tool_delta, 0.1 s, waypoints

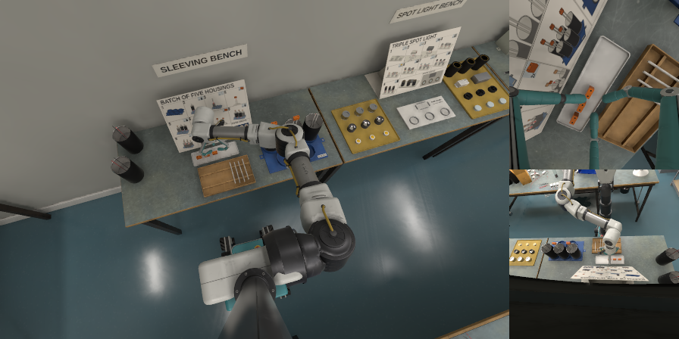R -205 1104 530, 1 100 -2, 29 -2 -96, 32, tips 0 -22 168, 19 11 168, -20 11 168. Base. Camera 1158, 0 93 36, 100 0 0

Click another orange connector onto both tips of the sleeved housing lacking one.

R490498541502499500499t500500500i500500500m500500500 B500500500
